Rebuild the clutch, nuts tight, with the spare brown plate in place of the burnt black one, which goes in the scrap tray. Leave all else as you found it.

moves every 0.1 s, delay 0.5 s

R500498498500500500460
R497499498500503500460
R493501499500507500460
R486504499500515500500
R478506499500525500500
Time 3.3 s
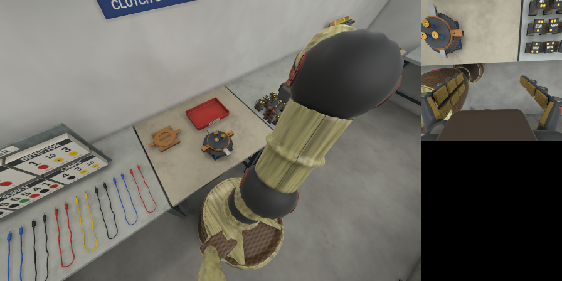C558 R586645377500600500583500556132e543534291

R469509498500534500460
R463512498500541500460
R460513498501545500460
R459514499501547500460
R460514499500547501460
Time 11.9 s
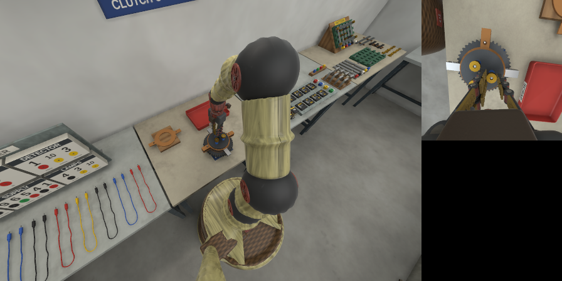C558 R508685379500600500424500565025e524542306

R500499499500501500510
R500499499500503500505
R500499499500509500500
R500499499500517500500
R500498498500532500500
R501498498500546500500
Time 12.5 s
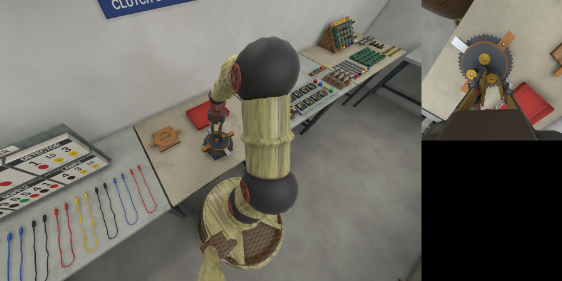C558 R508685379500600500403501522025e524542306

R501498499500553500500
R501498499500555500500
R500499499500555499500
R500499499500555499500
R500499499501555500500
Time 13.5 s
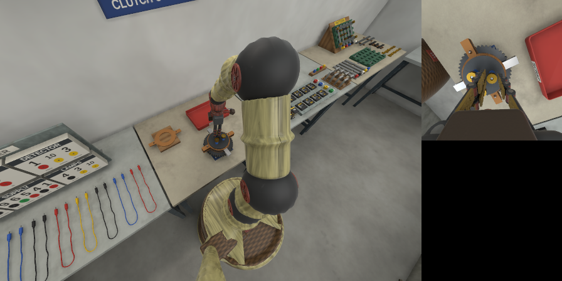C558 R508685379500600499493501600030e524542306

R500498498500555500500
R501498498500555500500
R501498499500554500500
R501499499500554500500
R500499500500555500500
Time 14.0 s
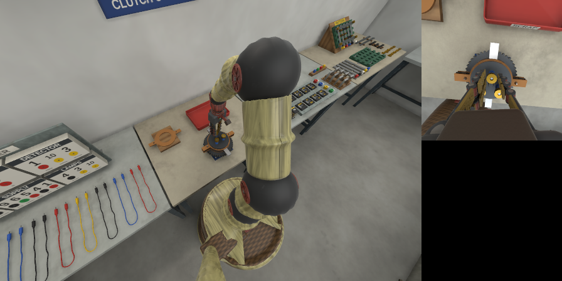C558 R508685379500600500586500550030e525542306

R500499499500555500500
R500498499500555500500
R500498499500555500500
R500498499500555500500
R501499499500554500500
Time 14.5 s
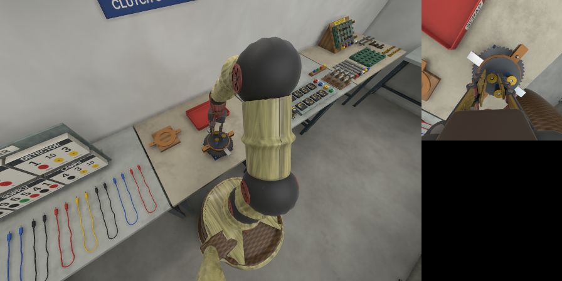C558 R509685379500600501589500454030e525542306

R501499499500554500500
R500499499500555500500
R500498499500555499500
R500498499500551499500
R500498499500532500500
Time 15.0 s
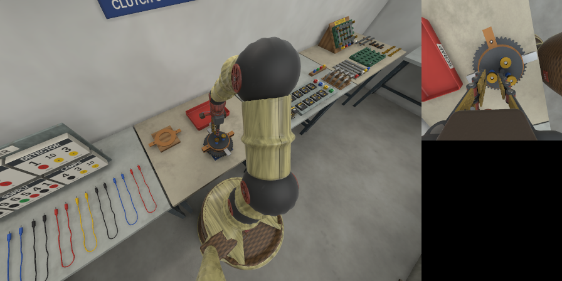C558 R508685379500600500508500400030e525542306

R501499498500512500500
hold
hold
R500498500501498500489
R500498500501496500500
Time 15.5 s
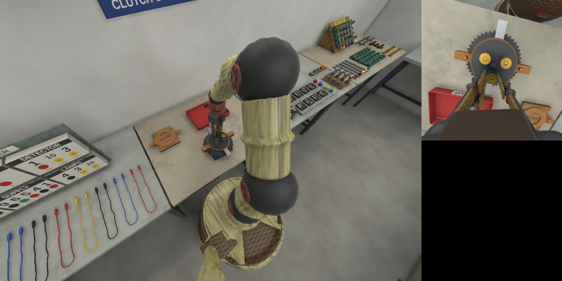C558 R508685379501600500423500436030e524542306

R500499499500491500500
R500499498500484500500
R501499499500468500500
R501499499500454500500
R501499499500447500500
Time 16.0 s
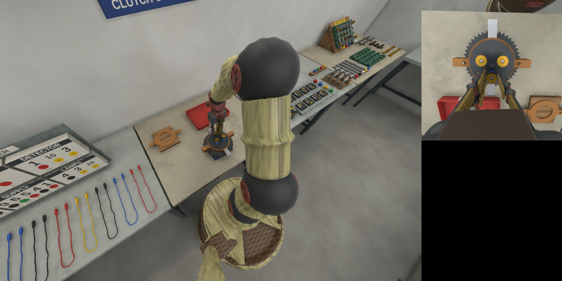C558 R508685379501600500422501438030e524542306

R501499499500445501490
R501499500500445501500
R501499500500445500500
R501499500500445500500
R501499500500445500500
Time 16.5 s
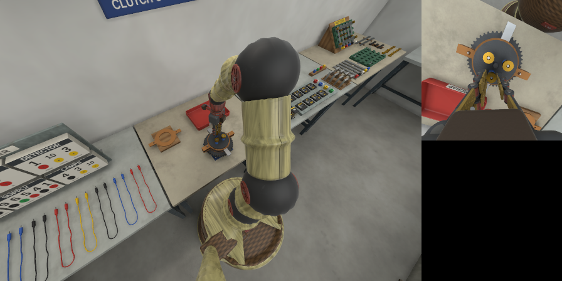C558 R508685379501600500456501410025e525542306

R501499500500445500500
R500499500500445500500
R500499500500445500500
R500499501500445500500
R500499501500446500500
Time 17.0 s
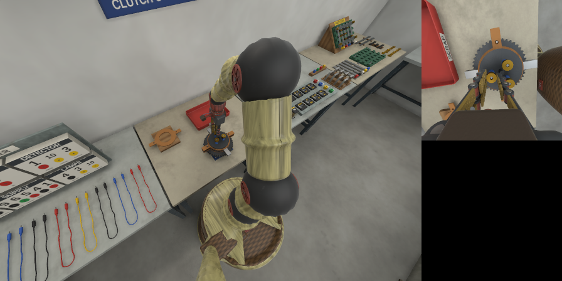C558 R509685379500600501561501421025e525542306

R500499500500446500500
R500499500500445500500
R500499500500445501500
R499499500500445501500
R499499500500445501500
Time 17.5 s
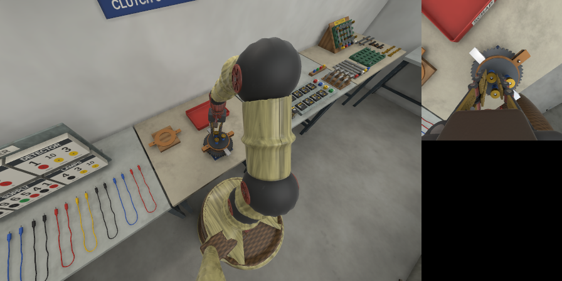C558 R509685379500600500599500510025e524542306

R499499499500445501500
R499499499500445501500
R499499499500445500500
R500499499500445500500
R500499499500445501500
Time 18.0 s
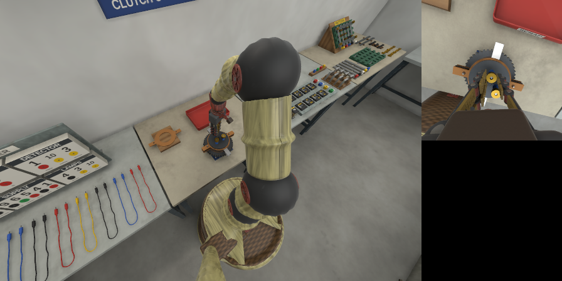C558 R509685379500600500544500590025e524542306

R500499499500445501500
R500499498500446500500
R500499498500449500500
R501499498500467500500
hold
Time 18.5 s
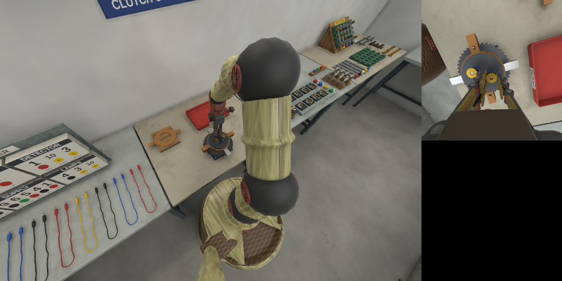C558 R509685379500600500447500585025e525542306

hold
hold
R501499498500502500510
R501499498500504500505
R501499498500509500500
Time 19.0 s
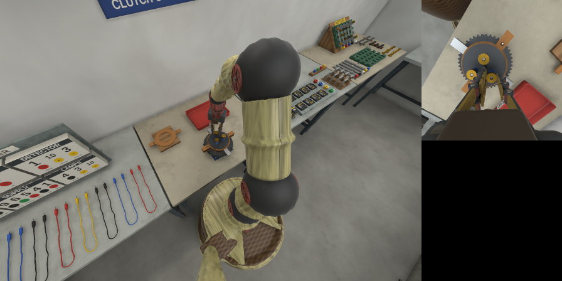C558 R509684379500600500403500523025e525542306

R501499498500517500500
R501499498500533500500
R500498500500547500500
R500498500500553500500
R500499500500555500500
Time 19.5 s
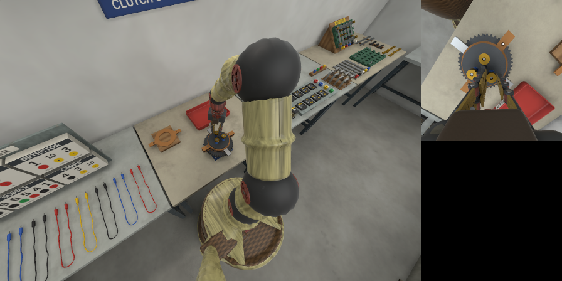C558 R509684379500600500403500525025e525542305

R501499499500555500500
R501498499500555500500
R500498499500555499500
R500498499500554499500
R500499499500554500500
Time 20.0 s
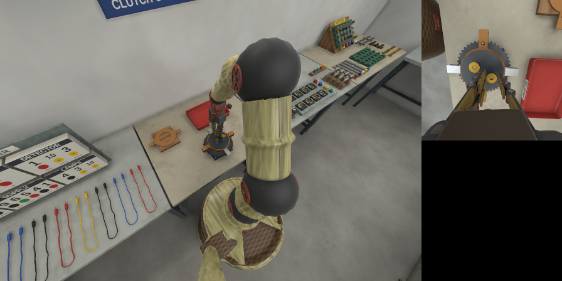C558 R509685379500600500445500583030e525542306

R500499499500555500500
R501499499500555500500
R501498499500555500500
R501498499500555500500
R500498499500555500500
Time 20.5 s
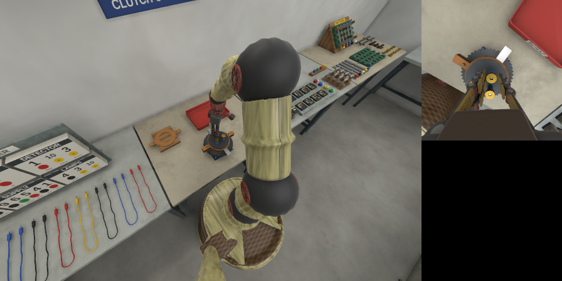C558 R509684379500600500541500591030e525542306

R500499499500554500500
R500499499500554499500
R501499498500555499500
R500498499500555500500
R500498499500555500500
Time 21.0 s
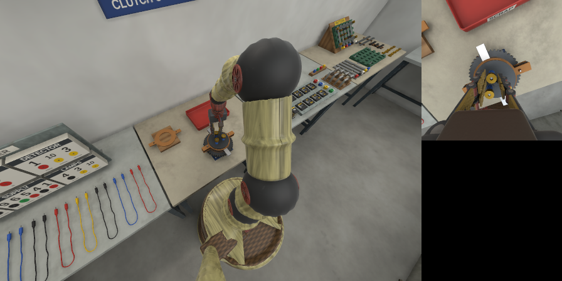C558 R509684379499600500600501502030e525542306

R501498499500555500500
R501499499501555500500
R500499499501555500500
R500499498500554500500
R500498499500554500500
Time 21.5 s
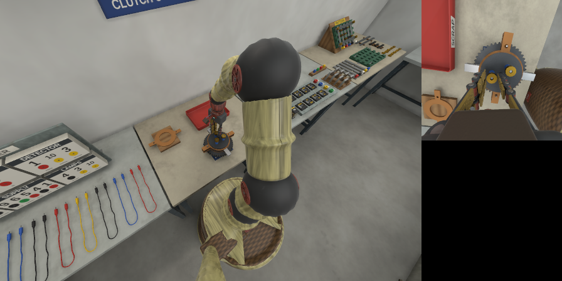C558 R509684379500600500555500417030e525542306

R500498499500555500500
R500499499500551500500
R501499499500532500500
R501499499500512499500
hold
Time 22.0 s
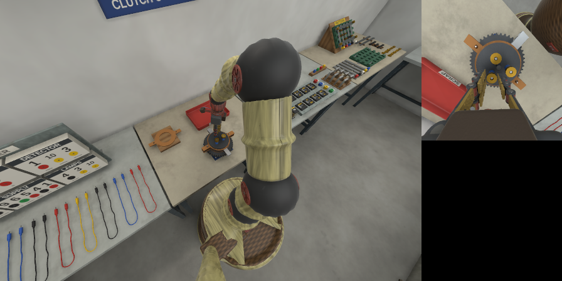C558 R509685379500600500459500409030e525542305

R500498499500500500500
hold
hold
R500499499500498500489
R500499499500496500500
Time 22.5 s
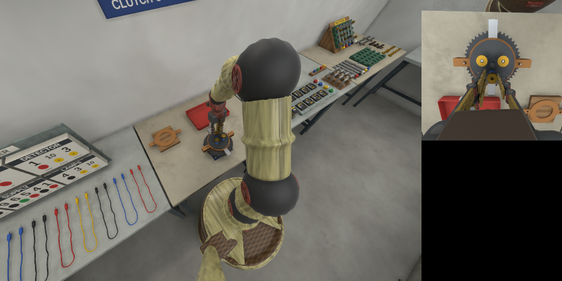C558 R509685379501600500420501439030e525542306

R500499499500491500500
R501498499500484500500
R501498499500468500500
R501498499500454500500
R501498499500447501500
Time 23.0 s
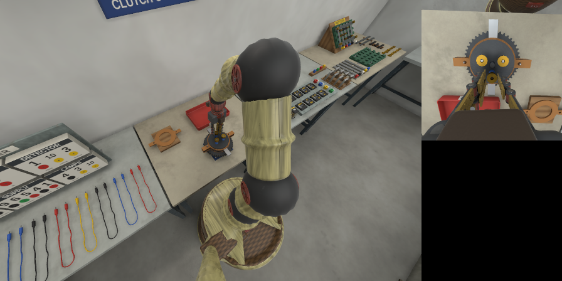C558 R509685379501600500422500437029e525542306

R502498500500445501490
R501498500500445501500
R501498500500445500500e499498505
R501498500500445500500
R501498500500445500500
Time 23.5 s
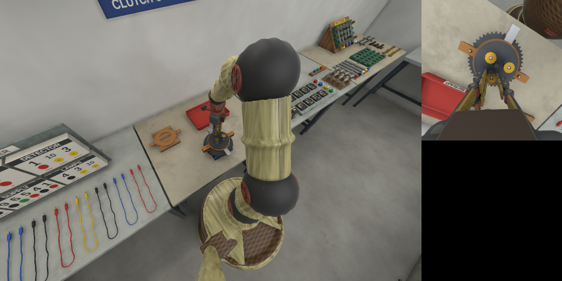C558 R509685379500600500475500403025e525542305

R501498500500445500500
R501498500500445500500
R501498500500445501500
R500498500500446501500
R500498500500446500500
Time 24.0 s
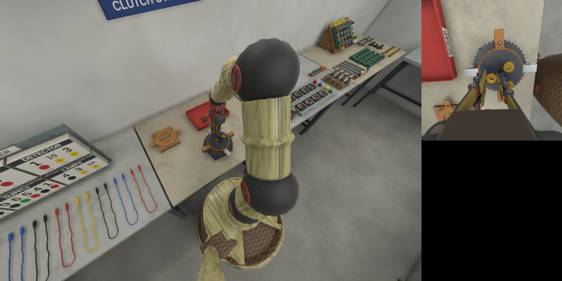C558 R509686379500600500569500428025e525542306

R500498500500445501500
R500498500500445501500
R500498500500445501500
R500498500500445501500
R500498499500445501500
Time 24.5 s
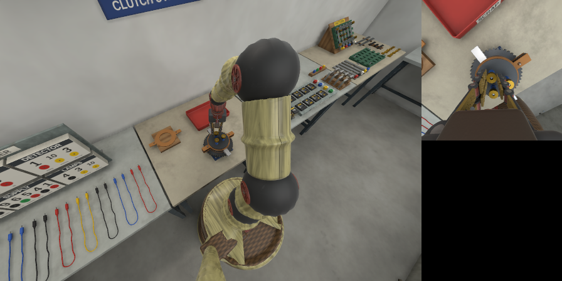C558 R509685379500600500598500520025e524542306

R500498499500445501500
R500498499500445501500
R500498499500445501500
R500498499500446500500
R500498499500446500500
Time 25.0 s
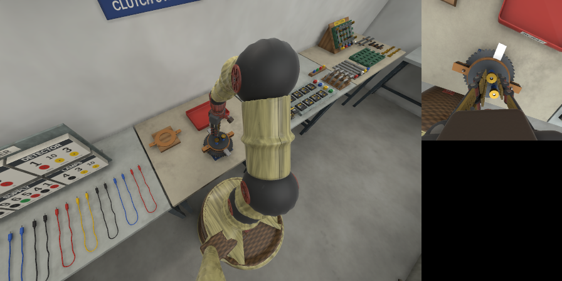C558 R509685379500600500535500594025e525543306

R500498499500445500500
R500498499500445500500
R501498499500449500500
R501498499500467500500
hold
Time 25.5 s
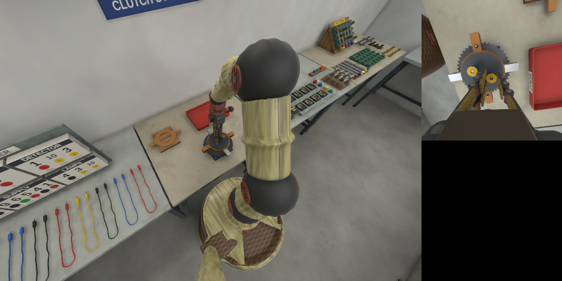C558 R509685379500600500439500579025e525543306

hold
hold
R501498499500501500510
R501498499500504500505
R501498499500509500500
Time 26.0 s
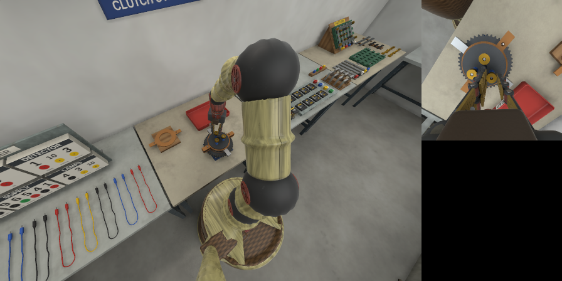C558 R509685379500600500402500522025e525543306

R501498499500516500500
R501498499500532500500
R500499499500547500500
R500499499500553500500
R500499499500554500500
R500499499500555500500
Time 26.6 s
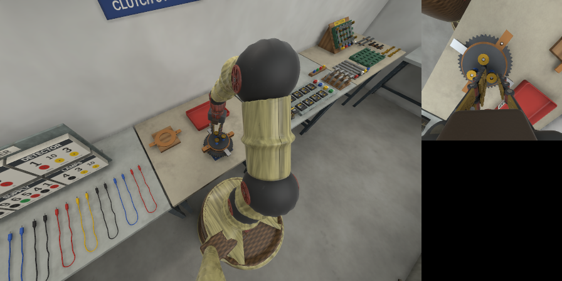C558 R509685379500600500406500535033e525542306

R500499499500555500500
R501498499500555500500
R501498499500555500500
R500498499500555500500
R500499499500554500500
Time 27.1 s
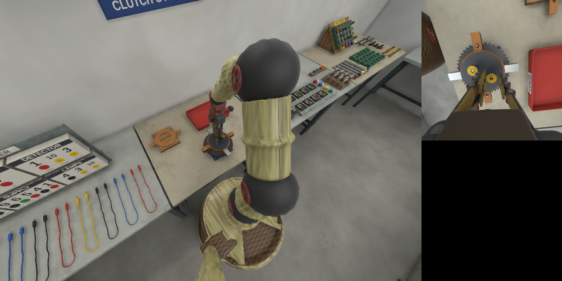C558 R509685379500600500473500596030e525543306

R500499499500554500500
R501499498499555500500
R501498499500555500500
R501498499500555499500
R500498499500555500500
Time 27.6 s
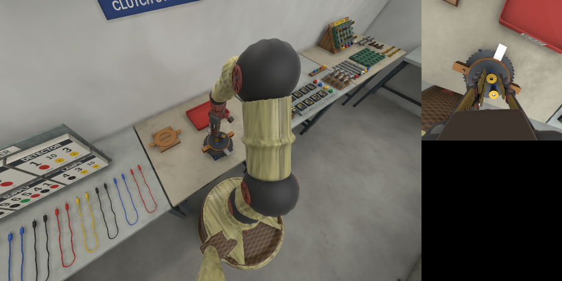C558 R509685379499600500559500580030e525542306

R500499499500555500500
R500499499500555500500
R500499499500554500500
R500498499500554500500
R501498499500555500500
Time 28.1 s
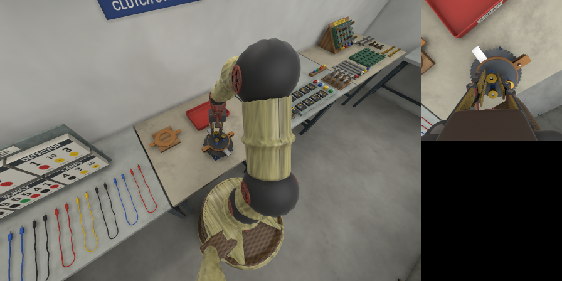C558 R509685379500600500598500482030e525542306

R501498499500555500500
R501499499500555500500
R500499499500555499500
R500499499500555499500
R500498499500554500500
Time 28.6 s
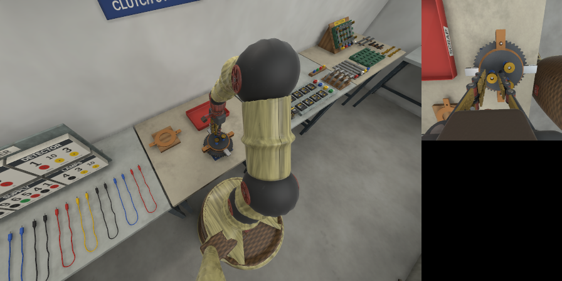C558 R509685379500600500537500407030e525542306

R500498499501551500500
R501498499501532500500
R500499498500512500500
hold
hold
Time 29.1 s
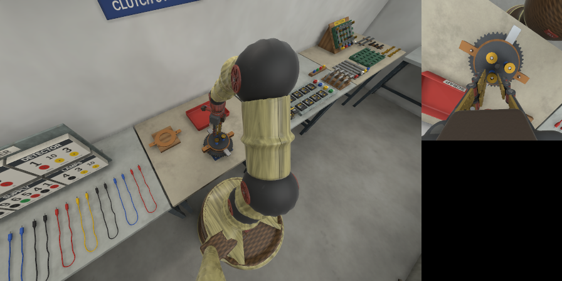C558 R509685379500600500441500419030e525543306

R501498499500498500489
R501498499500496500500
R501498499500491500500
R500499499500484500500
R500499499500468500500
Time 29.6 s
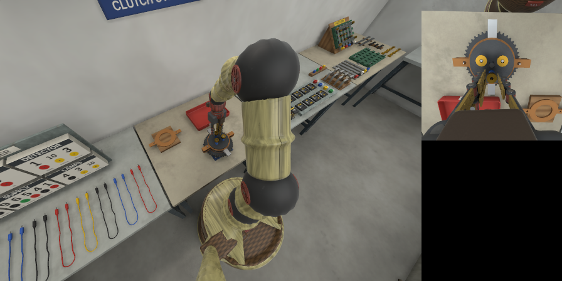C558 R509685379500600500420500439030e525543306

R500499499500453500500
R501498500500447501500
R501498500500446501500
R501498500500445500500
R501498500500445500490
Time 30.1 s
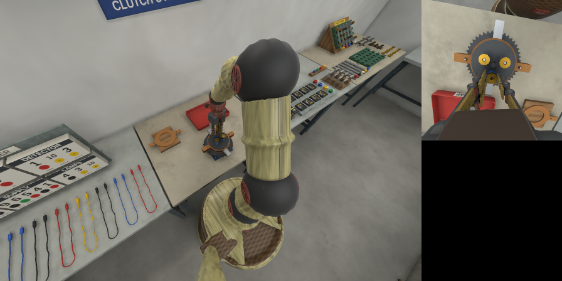C558 R509685379501600500440500420026e525543306

R501498500500445501500
R501498500500445501500
R500498500500445500500
R500498500501445500500
R500498500500445501500
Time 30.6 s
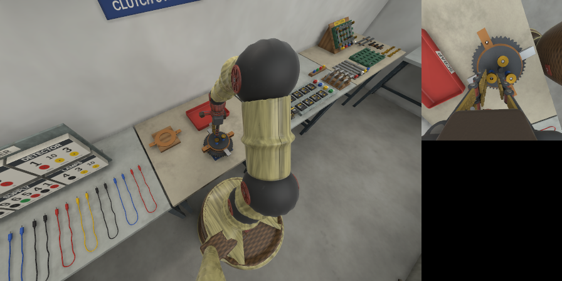C558 R509685379501600500525500403025e525543306

R500498500500445501500
R500498499500446501500
R500498499500446501500
R500498499500445501500
R500498499500445501500
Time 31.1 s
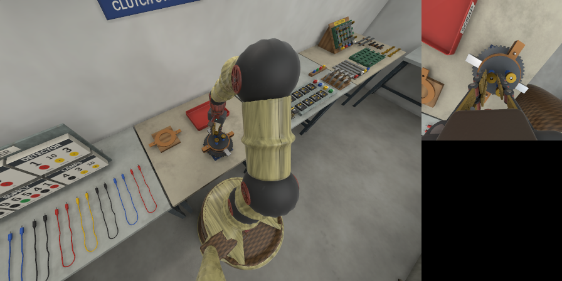C558 R509685379500600500598500480025e524543306

R500498499500445501500
R500498499500445501500
R500498499499445501500
R500498499499445501500
R500498499500445500500
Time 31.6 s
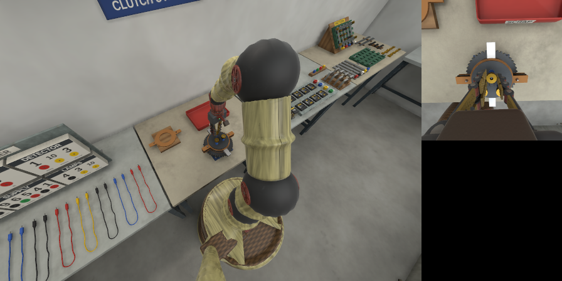C558 R509685379500600500576500565025e525542306

R501498499500445500500
R501498499500445500500
R501498499500446500500
R501498499500446500500
R501498499500449500500
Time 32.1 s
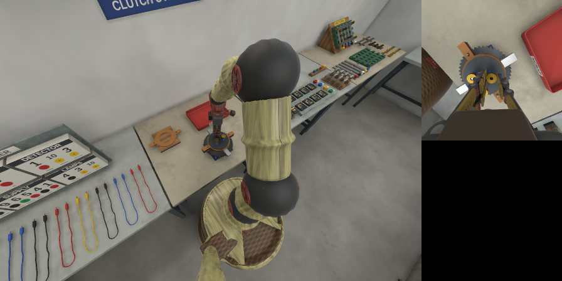C558 R509685379500600500475500597025e525543306

R501498499500467500500
hold
R501498499500498500500
hold
hold
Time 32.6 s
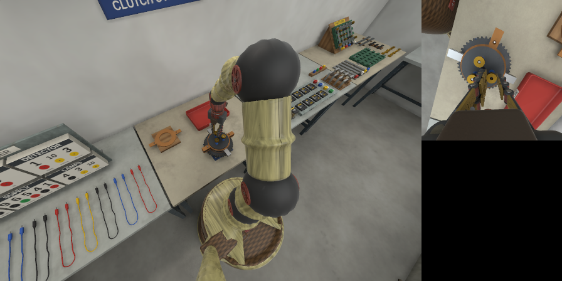C558 R509685379500600500409500541025e525542306

R501498499500502500510
R501498499500504500505
R501498499500509500500
R501498499500516500500
R501498499500532500500
R501499499500546500500
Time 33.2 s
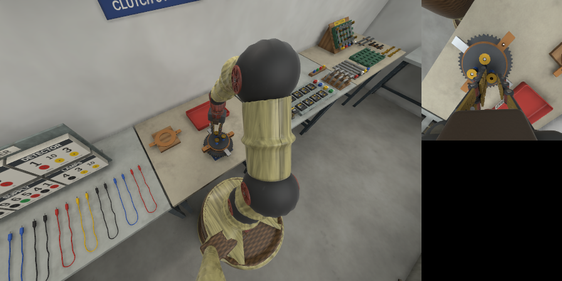C558 R509685379500600500403500523025e525542305

R500499499500553500500
R500499499500555500500
R500499499500555500500
R500499499500555500500
R501498499500555500500
